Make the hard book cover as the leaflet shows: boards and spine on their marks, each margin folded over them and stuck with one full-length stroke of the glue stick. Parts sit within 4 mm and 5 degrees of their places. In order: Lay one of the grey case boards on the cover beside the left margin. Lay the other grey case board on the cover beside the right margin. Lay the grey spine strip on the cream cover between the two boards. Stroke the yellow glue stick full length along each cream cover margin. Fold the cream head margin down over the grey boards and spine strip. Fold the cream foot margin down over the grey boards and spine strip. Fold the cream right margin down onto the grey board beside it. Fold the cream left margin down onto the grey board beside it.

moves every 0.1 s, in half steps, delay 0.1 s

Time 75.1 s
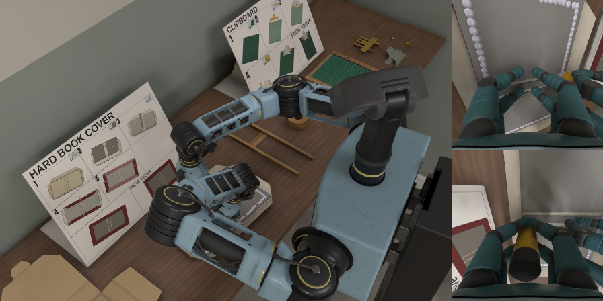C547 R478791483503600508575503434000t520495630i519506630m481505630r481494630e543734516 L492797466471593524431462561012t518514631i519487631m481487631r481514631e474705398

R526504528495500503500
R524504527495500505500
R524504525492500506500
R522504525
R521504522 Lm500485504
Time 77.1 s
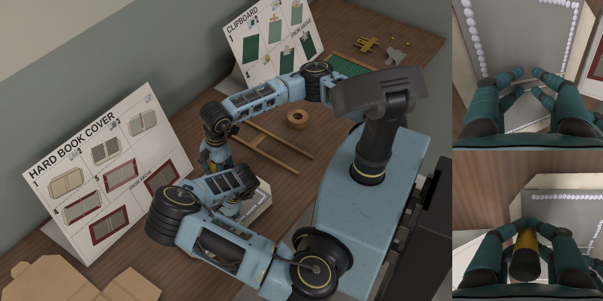C547 R492791499499600503575503434000t520495630i519506630m481506630r481494630e561734530 L492797466471593524431462561012t518514631i519486631m481487631r481514631e474705398

R519506520
R519504520
R519504520
R519506520
R519506520
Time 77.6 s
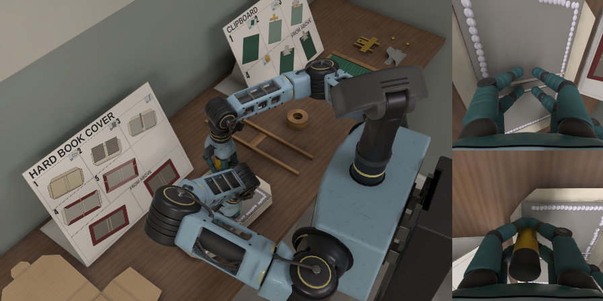C547 R495791503499600503575503434000t520495630i519506630m481506630r481494630e565733533 L492797466471593524431462561012t518514631i519486631m481486631r481514631e474705398

R519506520 L501502498
R519506520 L499486498498500499500m500483504
R519506520 L490478491493500494500m500483504
R519504520 L476478481487500486500
R517488515 L461482475483500481500i500504499m500493501
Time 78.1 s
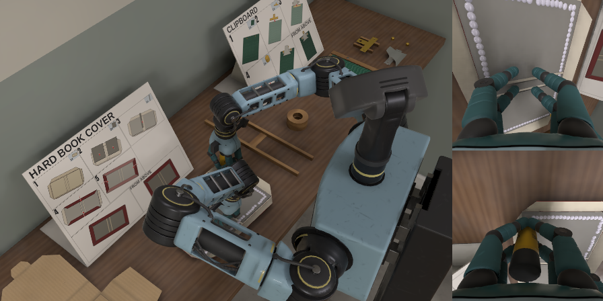C547 R498791507499600503575503433000t520495630i519506630m481506630r481494630e569733534 L491794465473594521430466563022t518514631i519477634m481472635r481514631e473704395

R512462510 L454488471480500476500i500508498m500508498
R522440519500500500500 L453494468479500471500i500509498m500514497
R544430537497500503500t499507497i500487494m500488494r500513494 L451496466479500471500i500506498m500514497
R572442561495500505500t499509496i500485493m500486493r500514493 L453498466479500471500
R595464584492500506500t499510495i500483492m500485492r500516492 L459498470480500474500m500505498
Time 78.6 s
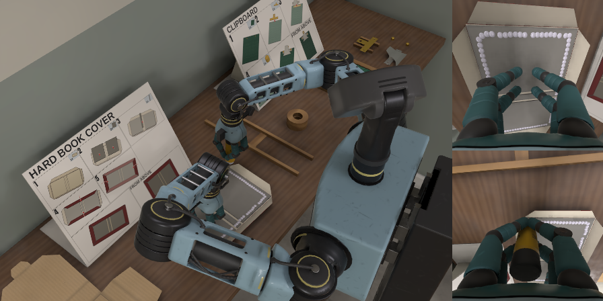C547 R505781513497600502575503433000t520495630i519507631m481506630r481494630e578728538 L481793459491599507426489566013t518514631i519485631m481484632r481514631e470705388

R610484599490500506500t499511494i500481490m500483491r500518490 L471498477485500479500
R616494605490500508500
R620498606490500508500 L492500492
R620498606492500508500
R618498605492500508500
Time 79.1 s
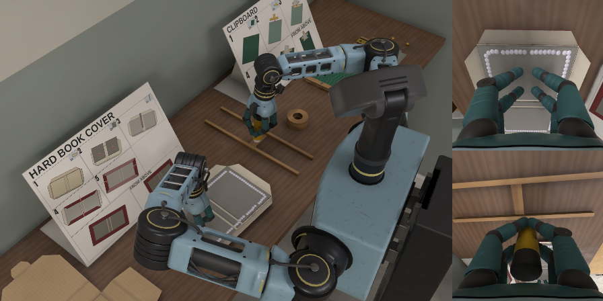C547 R527780533491599495574503433000t520495630i519507631m481506630r481494630e609720538 L478793456500600500425500566013t518514631i519486631m481486631r481514631e469707386

R618498605492500508500
R617498603492500508500
R615498602492500506500
R602500590492500506500e554476469
R582504572495500505500
